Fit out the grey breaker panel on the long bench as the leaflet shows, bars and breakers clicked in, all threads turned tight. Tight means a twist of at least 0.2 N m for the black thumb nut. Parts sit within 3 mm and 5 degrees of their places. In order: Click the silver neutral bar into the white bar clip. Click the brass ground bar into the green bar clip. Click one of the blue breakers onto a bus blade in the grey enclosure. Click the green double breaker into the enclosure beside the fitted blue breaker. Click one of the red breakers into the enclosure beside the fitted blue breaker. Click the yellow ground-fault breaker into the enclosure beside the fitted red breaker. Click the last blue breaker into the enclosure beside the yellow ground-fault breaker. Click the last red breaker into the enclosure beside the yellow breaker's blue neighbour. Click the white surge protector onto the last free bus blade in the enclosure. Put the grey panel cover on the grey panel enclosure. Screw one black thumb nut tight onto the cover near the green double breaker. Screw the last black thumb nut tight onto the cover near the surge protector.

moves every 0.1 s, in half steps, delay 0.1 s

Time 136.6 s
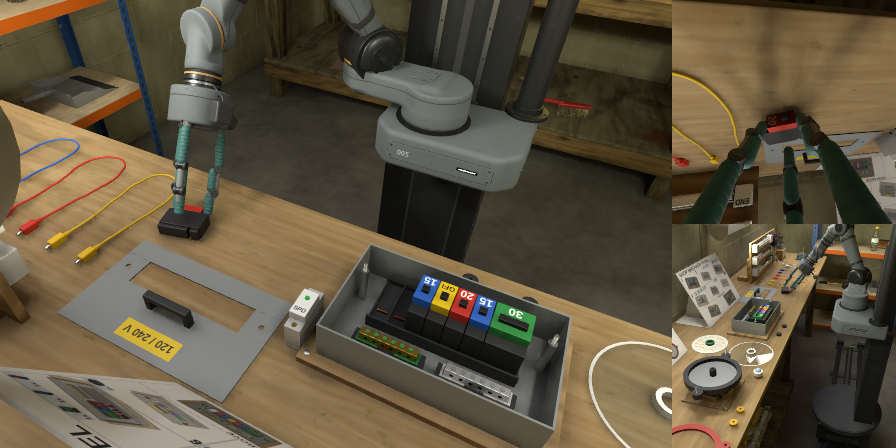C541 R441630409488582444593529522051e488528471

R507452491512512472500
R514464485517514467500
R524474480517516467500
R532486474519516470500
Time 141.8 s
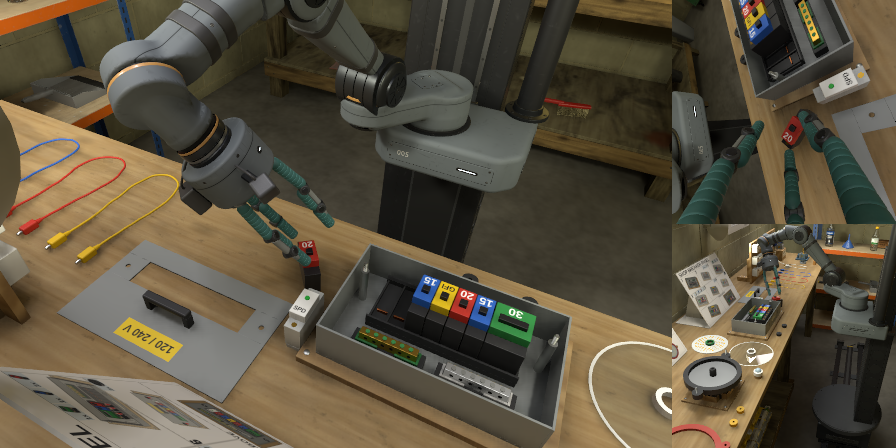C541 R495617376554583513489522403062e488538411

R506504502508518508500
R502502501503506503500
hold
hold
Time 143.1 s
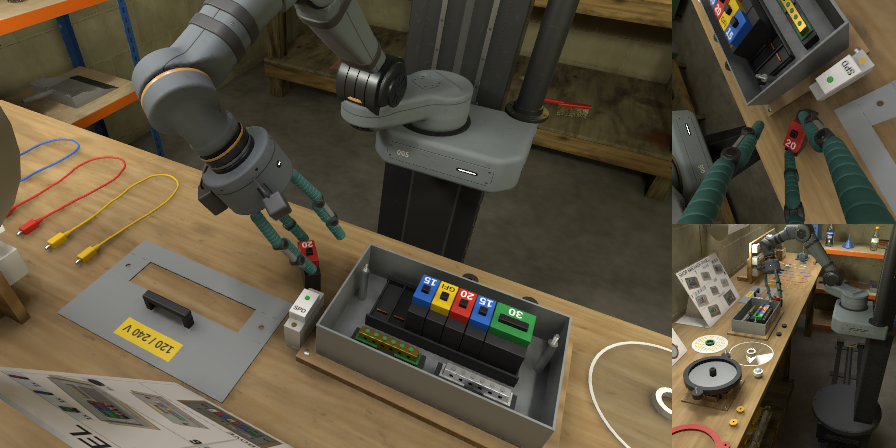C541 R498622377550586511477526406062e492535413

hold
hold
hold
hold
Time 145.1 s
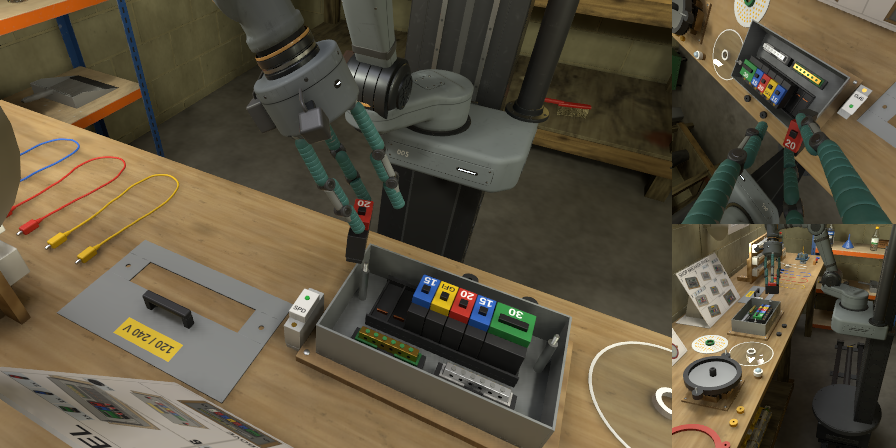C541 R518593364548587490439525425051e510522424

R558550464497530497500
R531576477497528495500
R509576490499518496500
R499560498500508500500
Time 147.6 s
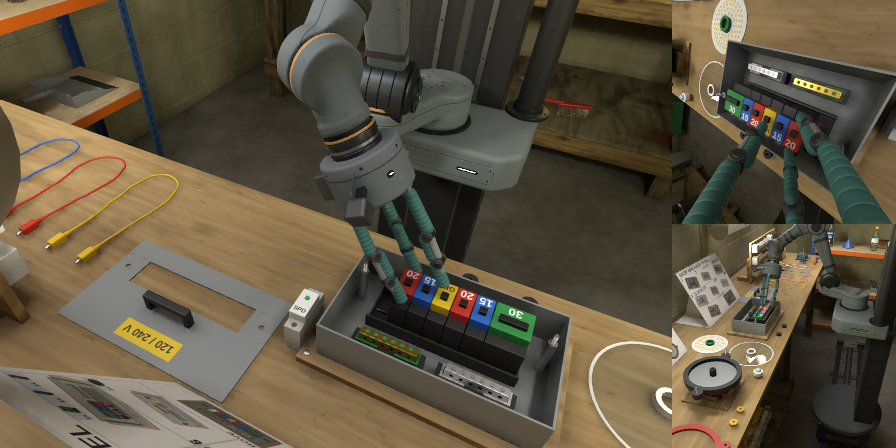C541 R533616355545586477422525442051e517521420

hold
hold
R498520499
R498510499500498500500
R498502499
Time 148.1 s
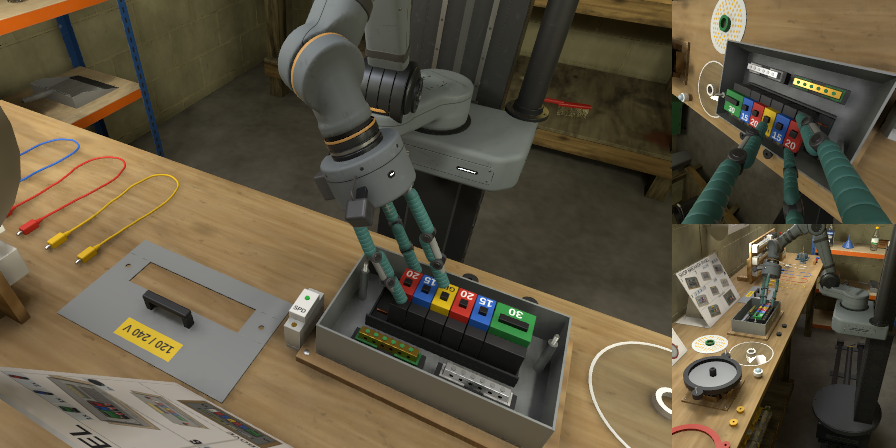C541 R533616355545586477422525442051e517521420

R498496499501498498500
R498494499
hold
hold
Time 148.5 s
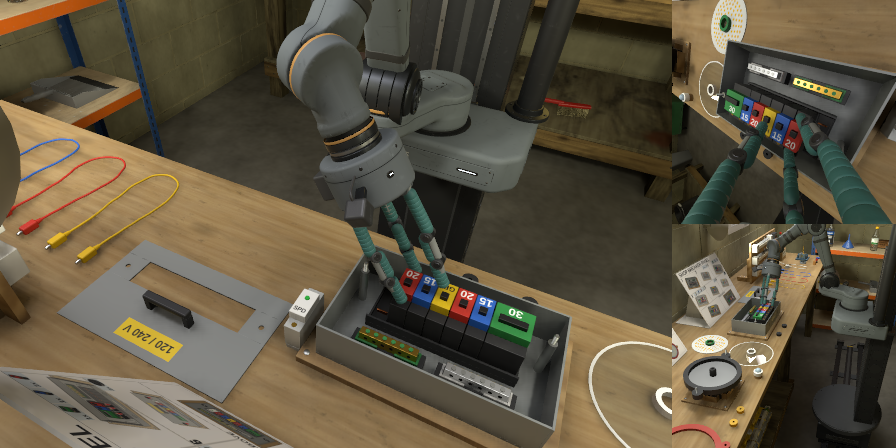C541 R533616355545586477422525442051e517521420

R500496500501500498510
R500498500
hold
R500502500500498500500
hold
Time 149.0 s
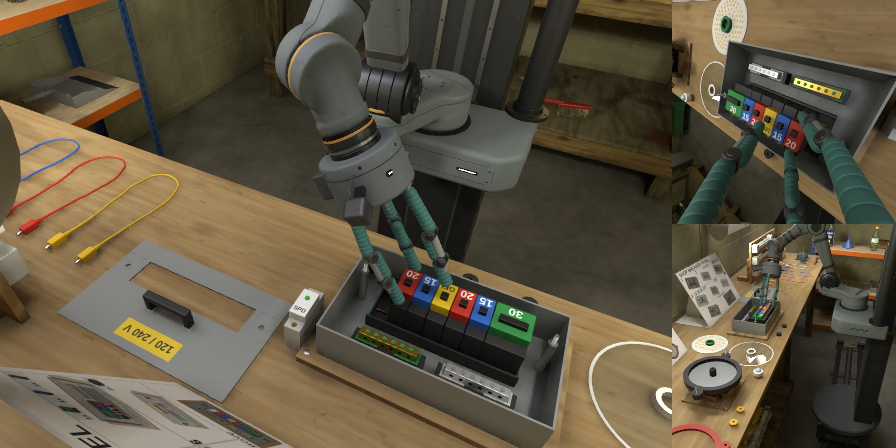C541 R533615355546586477422526442062e517521420

hold
hold
R493480504
R483460508
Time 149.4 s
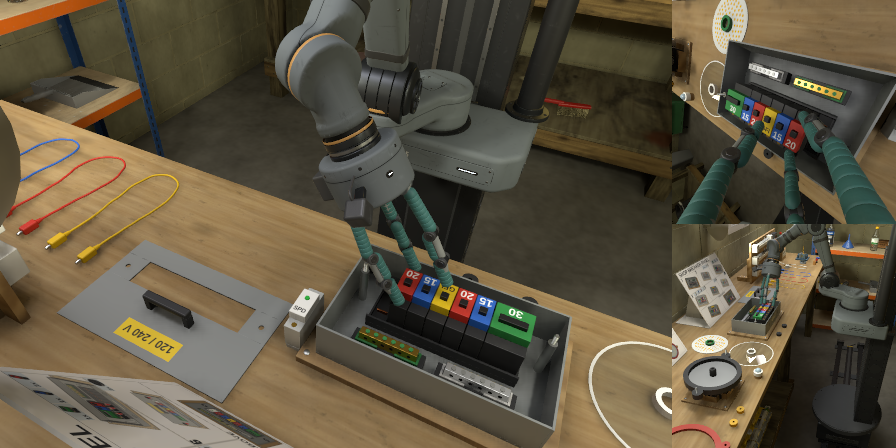C541 R533615355546586477423526442062e517521420

R461448506
R440450500
R419470494
R405490492500498500500
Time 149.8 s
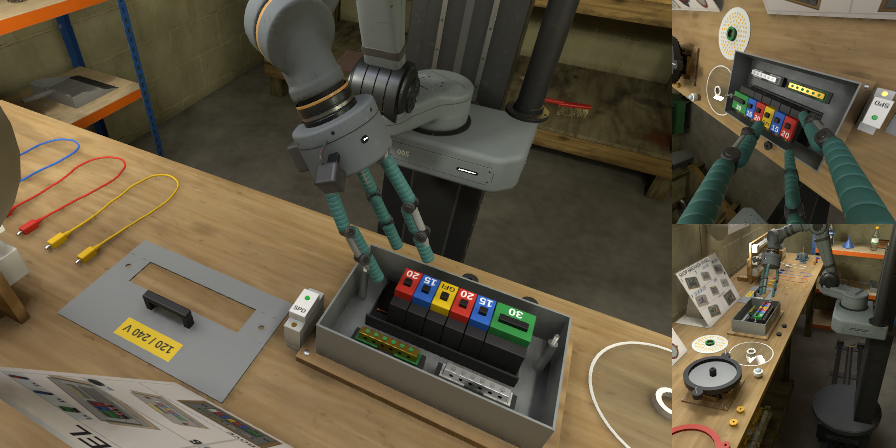C541 R523604356546586477423525442062e515521424

R397500490
R395502490500498500500
R399510491500498500500
R411522492
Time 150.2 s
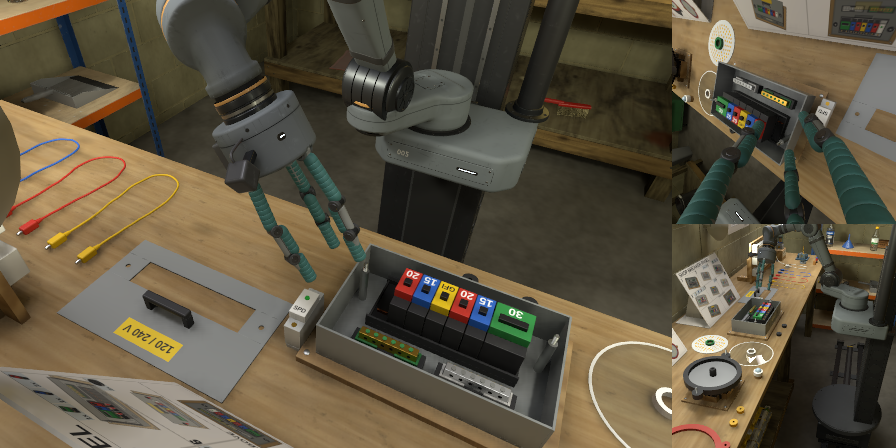C541 R501604354546586478424526440062e503526418

R448536494
R485542496498498499500
R505528497
R502510499499500502500
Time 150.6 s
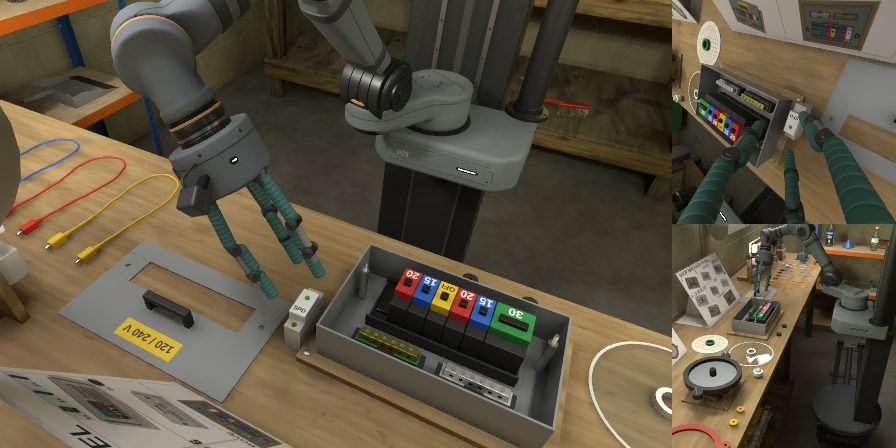C541 R492612353547585478425526439062e493533413

hold
hold
R510514494500502500500
R517530490
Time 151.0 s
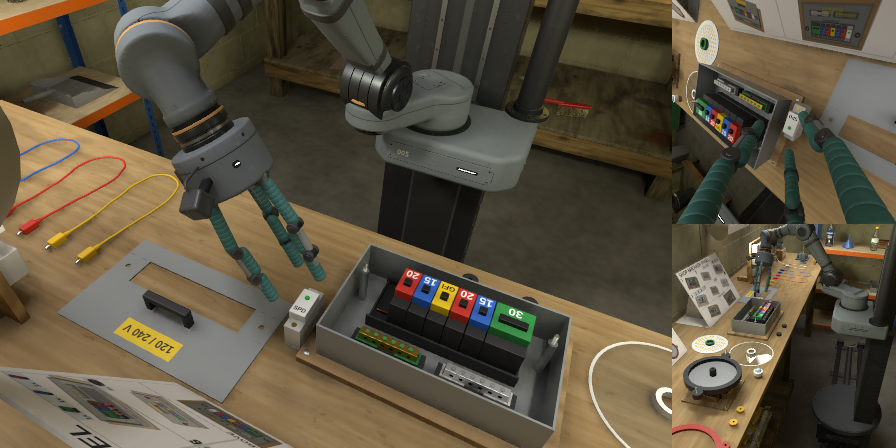C541 R492612353547586478425525440062e494532413

R522536489
R517532490
R514524494
R510518494
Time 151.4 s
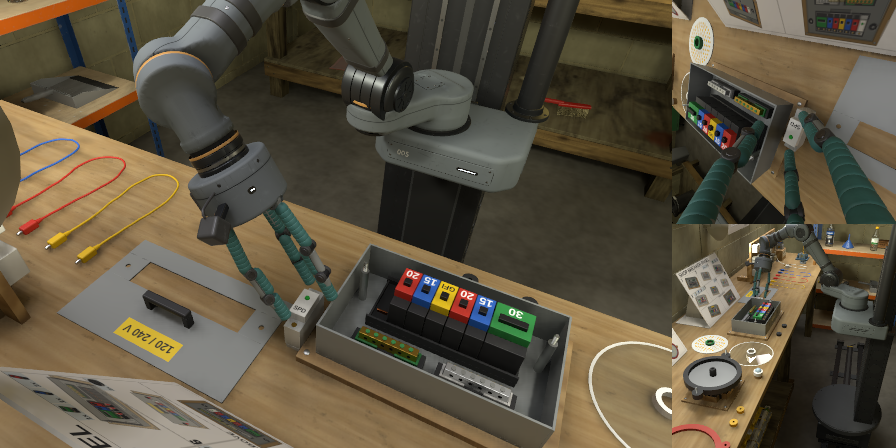C541 R496619351547586478424526440062e495533411

R507512496
R505508497
hold
hold
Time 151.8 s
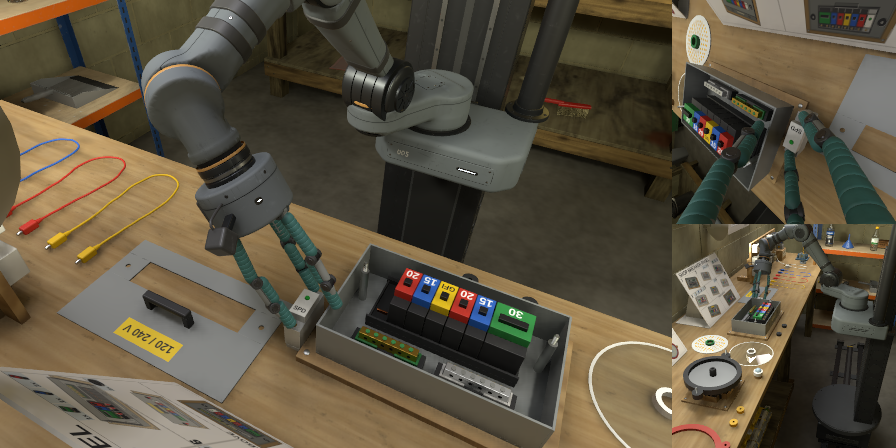C541 R498622350547586478424526440062e495534410

hold
R499500502500500500480
hold
hold
hold
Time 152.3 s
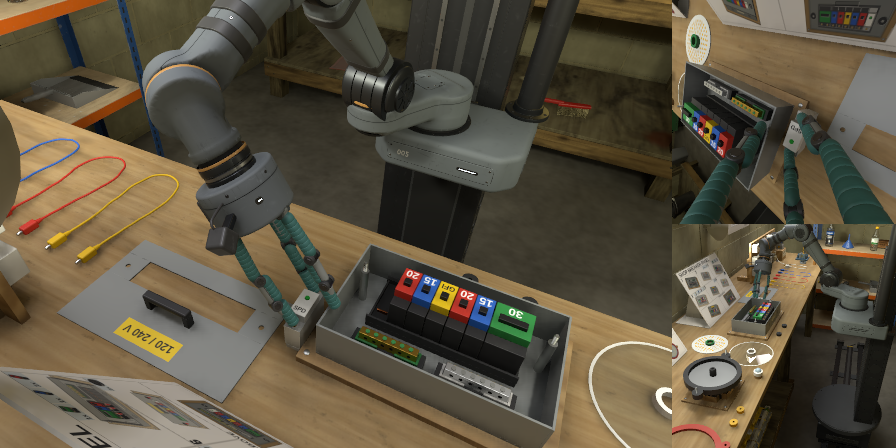C541 R498622350547586478424526440053e495533410

hold
hold
hold
hold
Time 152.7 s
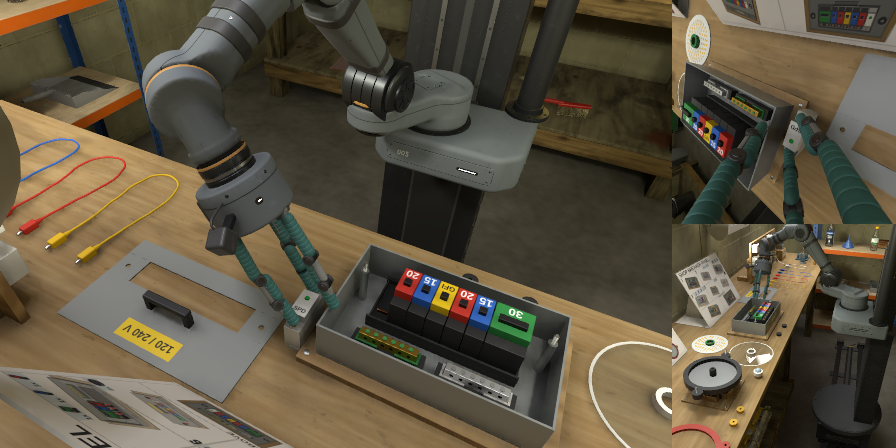C541 R497622350547586478424526440052e495533410

hold
hold
R500478500
R500456500499498502500e505492514
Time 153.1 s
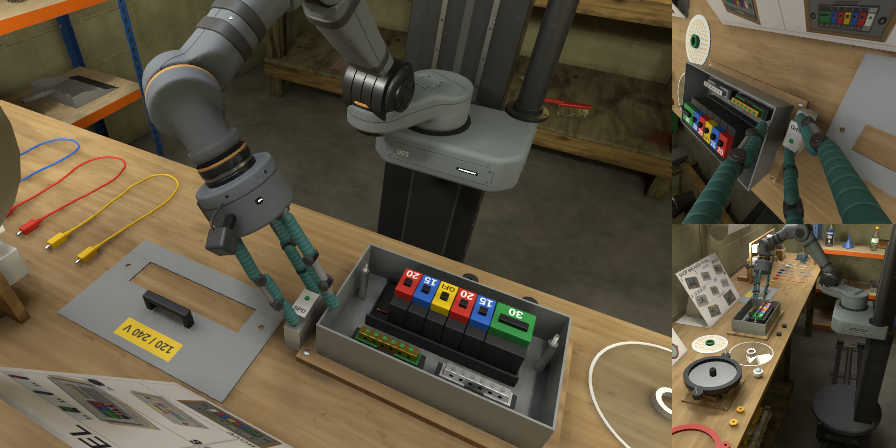C541 R498621350547586478424526440051e495533410

R501448502495488509500
R503448505492476514500
R505448504491468516500
R505452504491466518500
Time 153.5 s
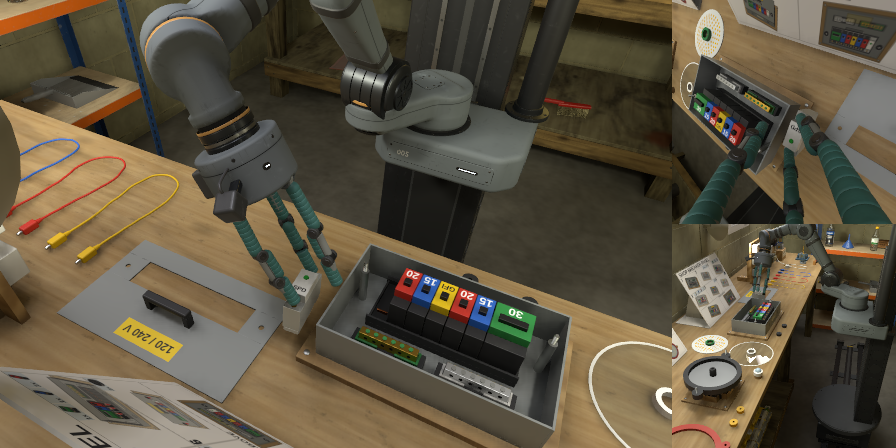C541 R498610351542588480430517430051e498531413

R503464503491468518500
R503472505491468516500
R503478505493466517500
R501478504493466517500
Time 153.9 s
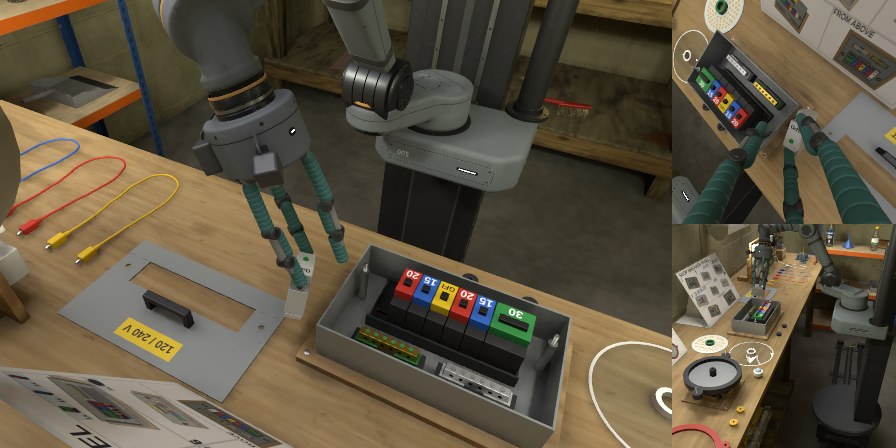C541 R499603351535592483448504414051e503528415

R503478505496466515500
R501478504496466515500
R501480504496466515500
R501480504496466515500
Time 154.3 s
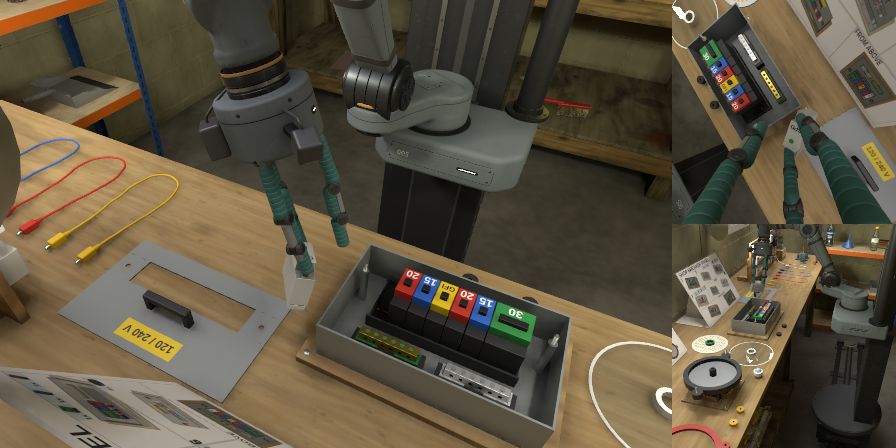C541 R499598352527595488472496404051e506527414

R501478504498466516500
R501478504498466514500
R503478505498466514500
R503478505498466514500
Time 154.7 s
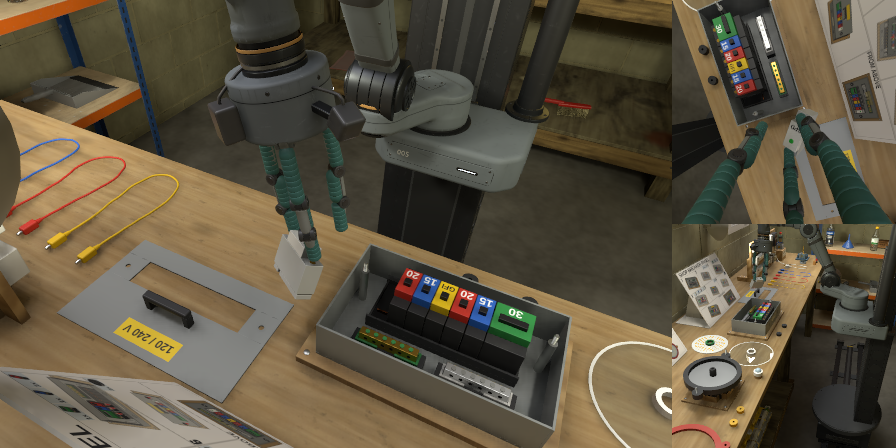C541 R499593353519598491498492400051e509526414

R505478505501466513500
R507480506503464513500
R508484508503464513500
R512484510503464513500
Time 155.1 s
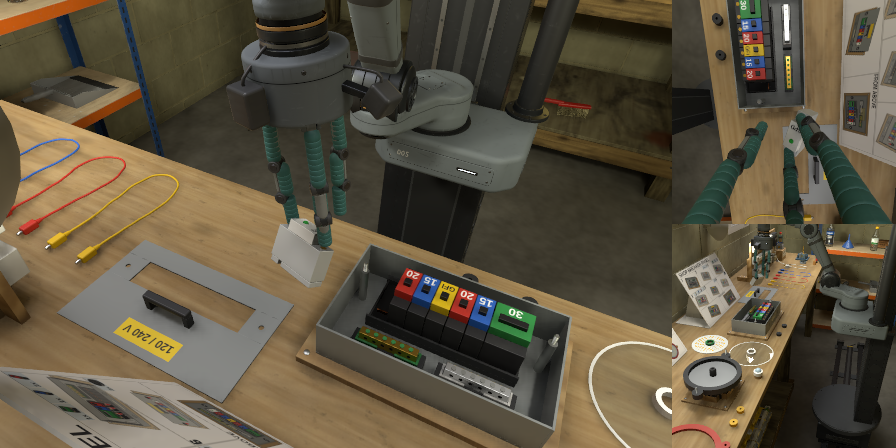C541 R500589355511599496526493404051e512526413

R514486510503464511500
R516488509503466511500
R518492509505466512500
R518494509505464512500
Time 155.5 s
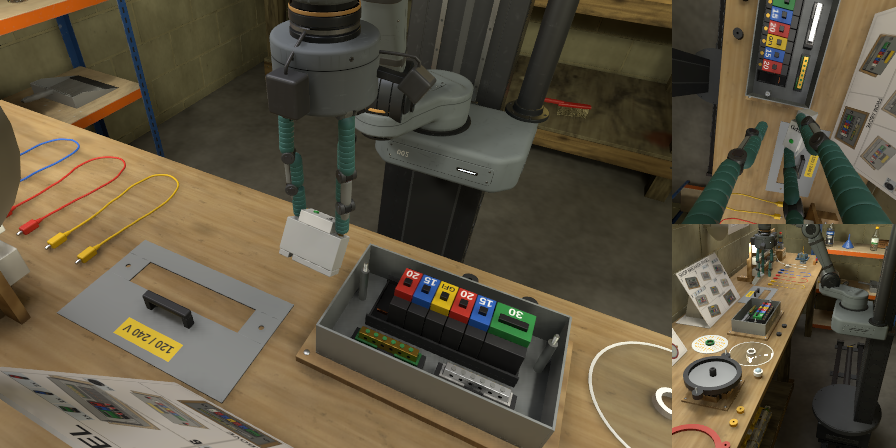C541 R503586357502600499551498414051e516524413

R518496509506464510500
R518498511508464510500
R518498511508464510500
R519498507508464508500
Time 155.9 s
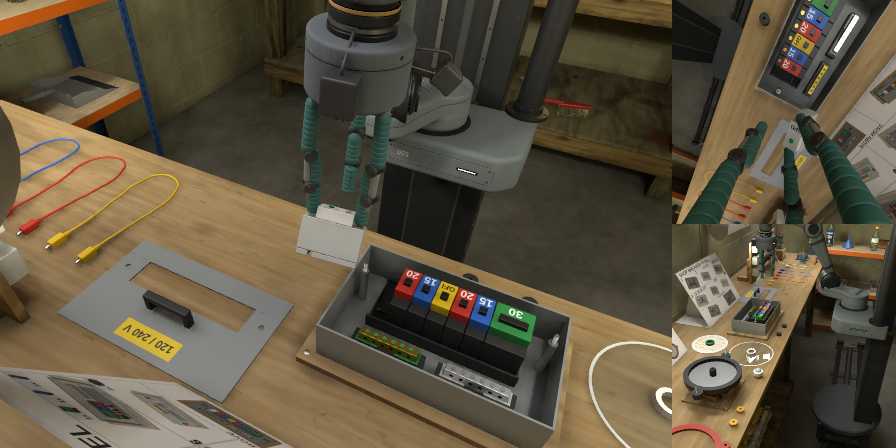C541 R507585359494600504572507431051e521523414

R519498507510466509500
R519500507510466509500
R518498509510466509500
R518498509512466508500
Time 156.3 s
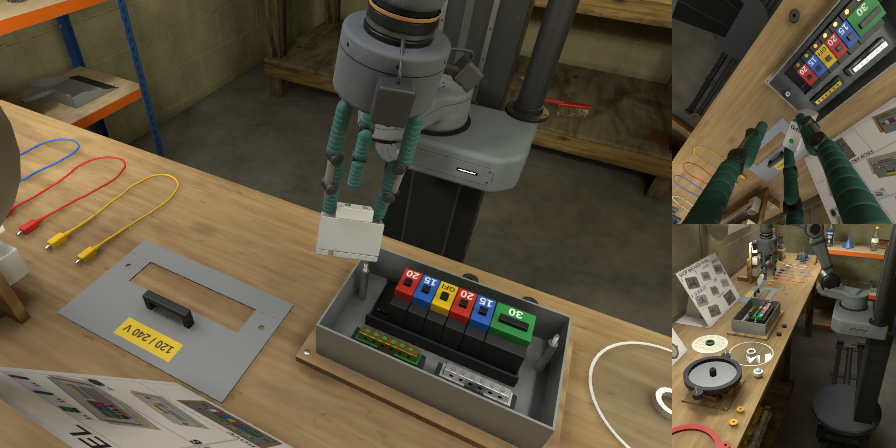C541 R511585360485599508587517453051e525523413

R517500507512466508500
R517502505512464508500
R519502505514466508500
R519504505515466506500
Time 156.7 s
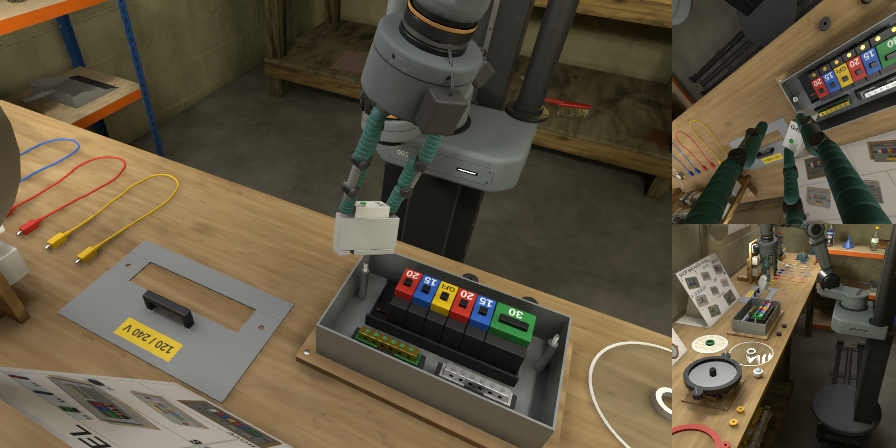C541 R515585362477597512595525480051e529522412

R517508505515466506500
R513510504515466506500
R512512501515468504500
R510518501517468505500
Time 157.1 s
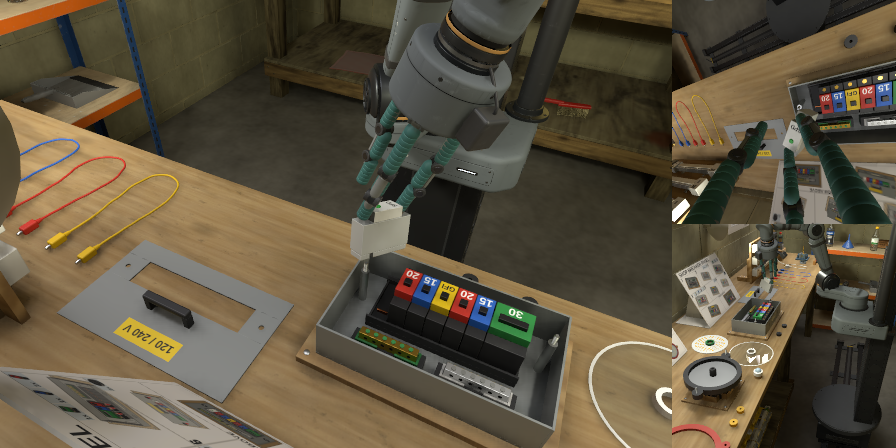C541 R518587363469594516595530507051e534523410

R508532500517466505500
R507542498517468505500
R505548497520468503500
R502550494520468503500
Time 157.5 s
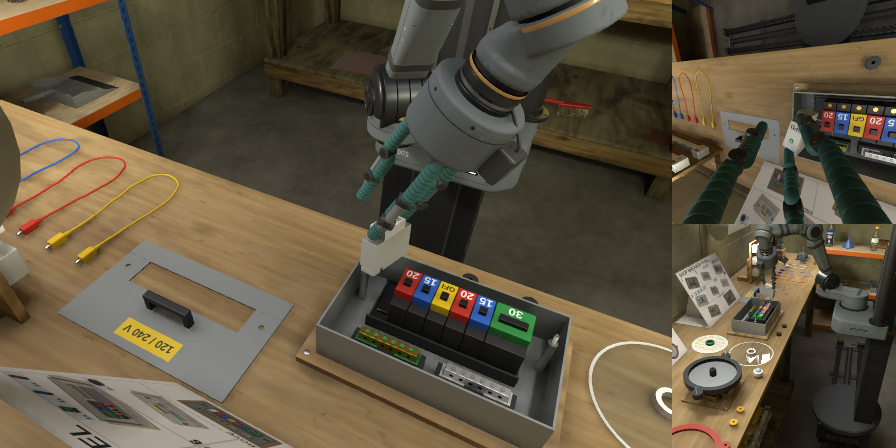C541 R520595363461590520589531534051e537524407

R500552494520468503500e507520475
R499550496518472503500
R499550498510482501500
R501548498
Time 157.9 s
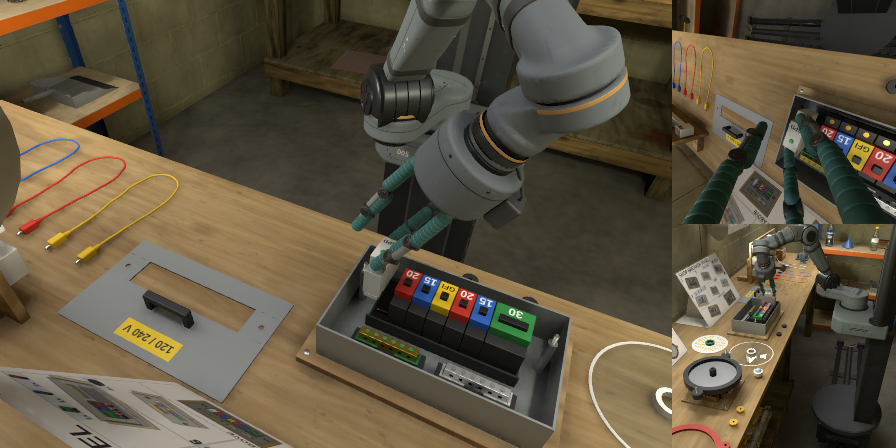C541 R520606362454586524578526557051e539528401

R500530500
hold
hold
hold
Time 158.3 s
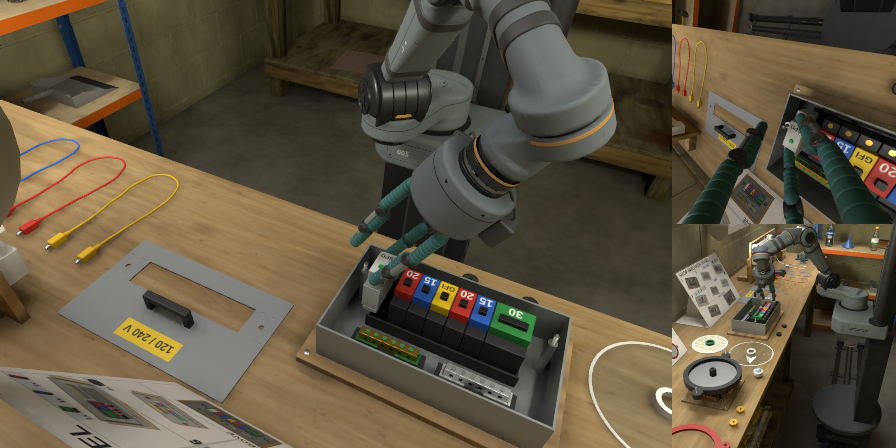C541 R520611362454586523577526558051e539530399

R514502494502498501500
R524504490504498501500
R519506491
R505510495
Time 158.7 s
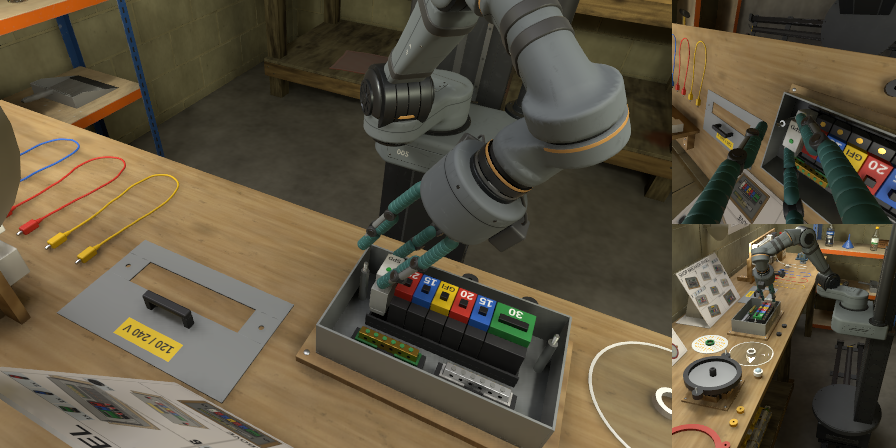C541 R523612360454585524577525559051e541531398

R498510501
R499510502
R502510501
R501510498
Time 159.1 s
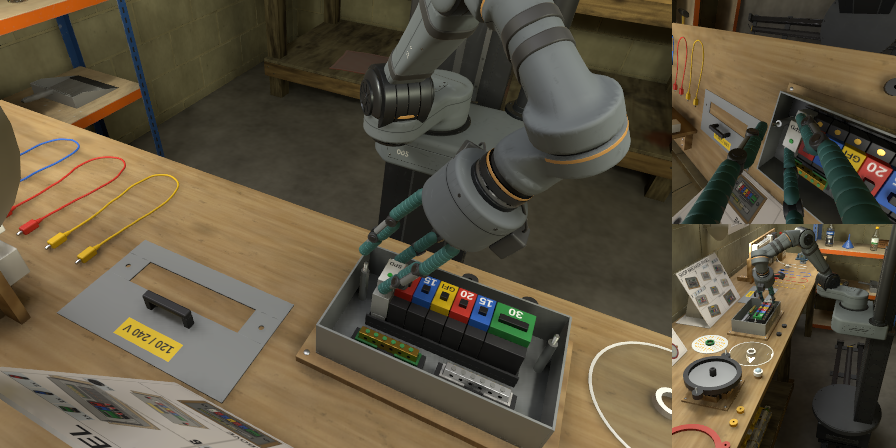C541 R523614360454585524577525559051e542531397

R500506500
hold
hold
R500506500
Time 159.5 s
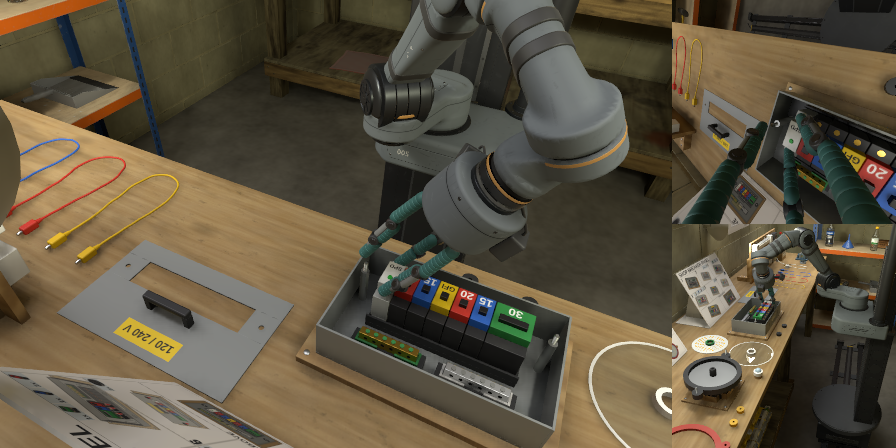C541 R523615360453585524577526559051e542532396

R500512500
R500516500501500498500
R500520500
R500522500
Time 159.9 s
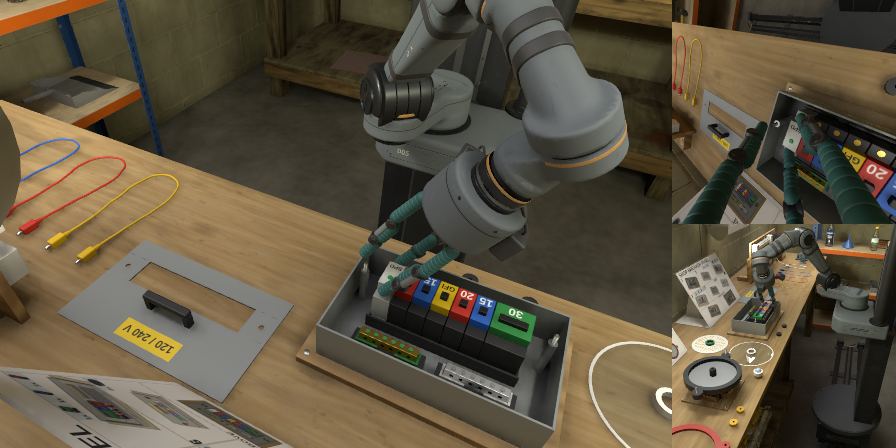C541 R523615360454585523577526559051e542532396

R500522500
R500524500
R500522500
R500516500
R500508500
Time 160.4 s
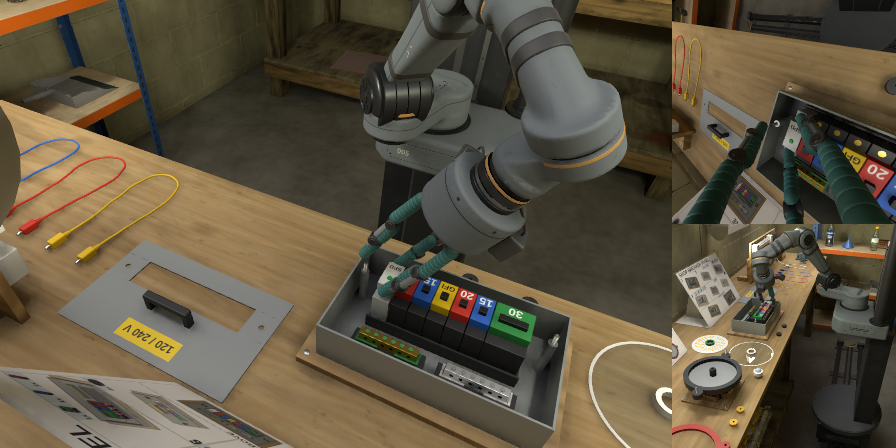C541 R523615360454585523577526559051e542532396

R500502500
R500496500
hold
hold
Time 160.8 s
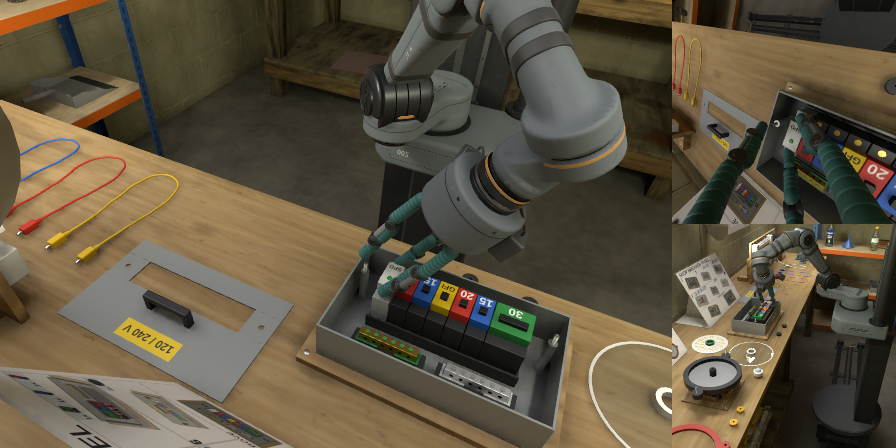C541 R523615360454585523577526559051e542532397

R502496501502500501510
R502498501
hold
hold
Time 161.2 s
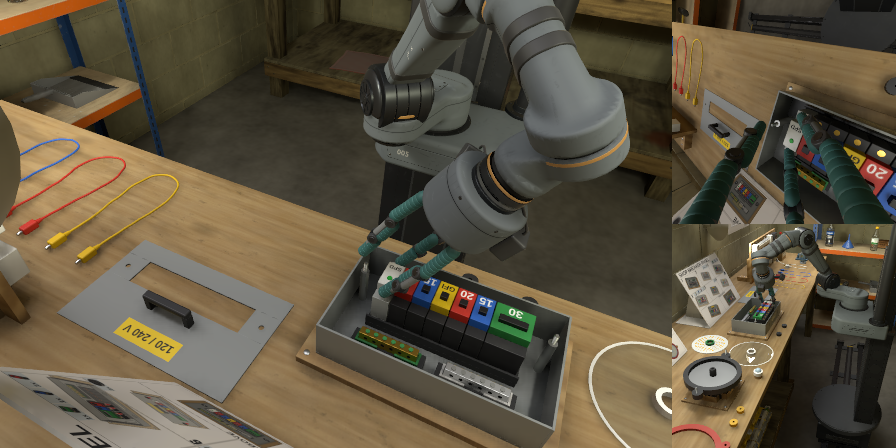C541 R523615360453585524577526559062e542532396

hold
hold
R507482496
R508460492500500500488
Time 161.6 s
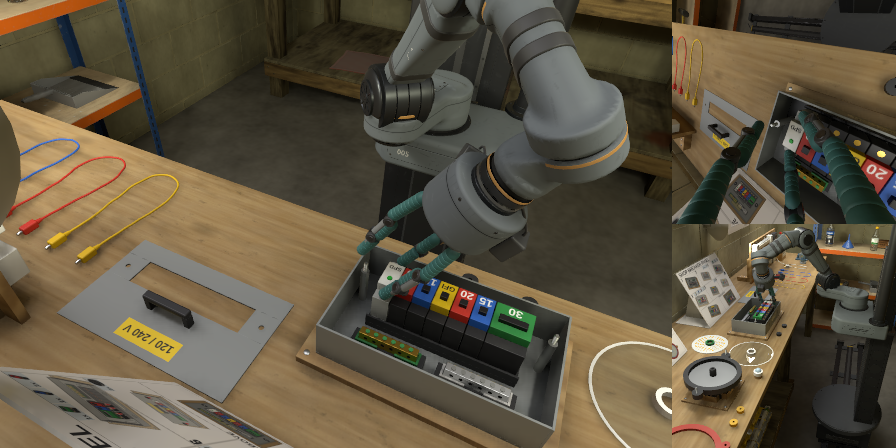C541 R523615360453585524577525559062e542532396

R488448492496506499500
R458450495492512500482
R425470494492514500500
R406490495492514500500
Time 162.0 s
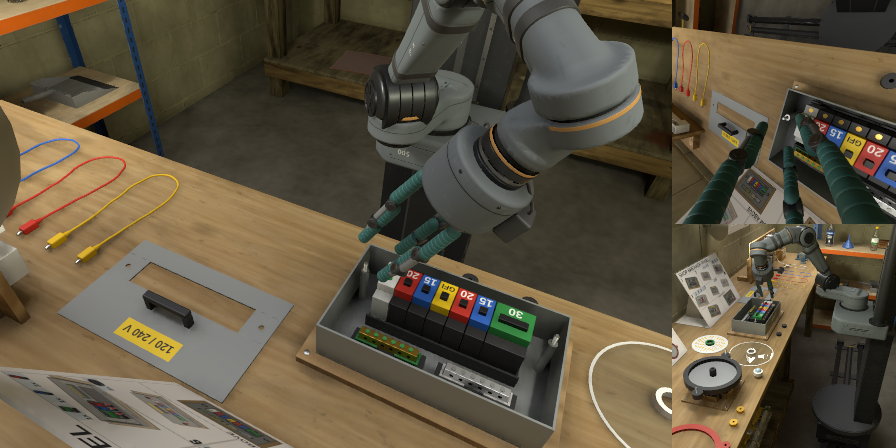C541 R520605359455586523579527555046e540529398

R398500495492514500500
R398500495490512499500
R398500495490512499500
R398500495491514502500
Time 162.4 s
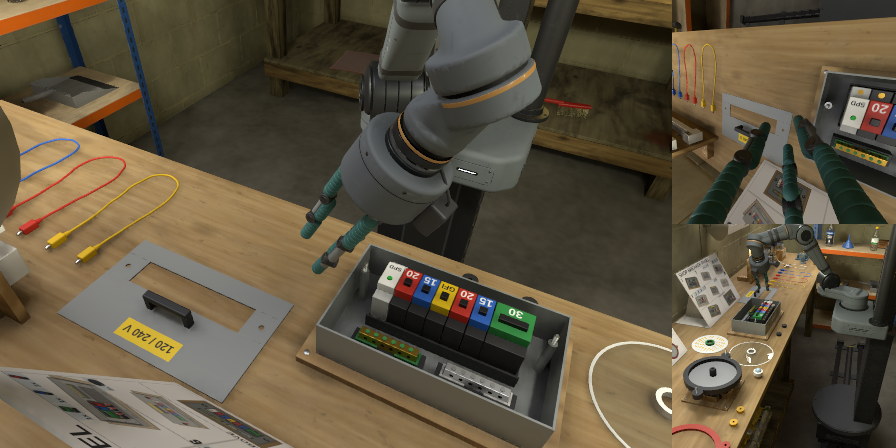C541 R499604357458588522585529545042e529529400

R398500493491514502500
R400500493490514499500
R398500495490514499500
R398502495492514500500e442530490
